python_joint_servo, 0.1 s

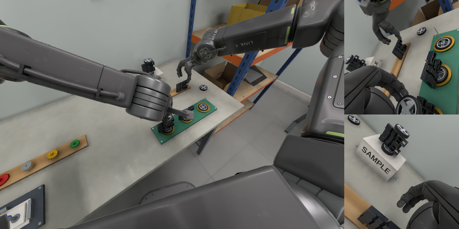R joints -48 140 38 101 -84 32 -145, 582 -198 881, 0 -1 -100, 94 35 0, 47, tips 12 9 105, 20 69 105, 6 69 105, -8 34 55, -18 33 50. L joints 123 13 -104 129 73 -69 102, 365 -63 897, 0 0 -100, -93 36 0, 37, tips 13 -11 104, 20 -60 105, 6 -61 105, -8 -36 47, -18 -35 43. Torso joints 560. Base. Camera 126 -20 1222, 59 -15 -80, -25 -97 0
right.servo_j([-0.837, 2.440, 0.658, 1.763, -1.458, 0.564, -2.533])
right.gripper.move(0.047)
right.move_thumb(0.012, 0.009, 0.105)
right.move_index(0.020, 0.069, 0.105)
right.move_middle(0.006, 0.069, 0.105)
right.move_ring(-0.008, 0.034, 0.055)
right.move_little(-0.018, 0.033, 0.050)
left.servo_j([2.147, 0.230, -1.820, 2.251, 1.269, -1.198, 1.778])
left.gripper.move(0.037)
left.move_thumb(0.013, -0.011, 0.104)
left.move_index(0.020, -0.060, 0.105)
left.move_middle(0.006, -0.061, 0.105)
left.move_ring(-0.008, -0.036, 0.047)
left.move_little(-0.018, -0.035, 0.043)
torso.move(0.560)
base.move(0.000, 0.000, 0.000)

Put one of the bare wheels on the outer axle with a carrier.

right.move_thumb(0.012, 0.009, 0.104)
right.move_little(-0.018, 0.032, 0.049)
left.servo_j([2.140, 0.230, -1.828, 2.262, 1.253, -1.199, 1.792])
left.gripper.move(0.022)
left.move_thumb(0.014, -0.025, 0.103)
left.move_index(0.019, -0.053, 0.104)
left.move_middle(0.006, -0.056, 0.104)
left.move_ring(-0.008, -0.035, 0.048)
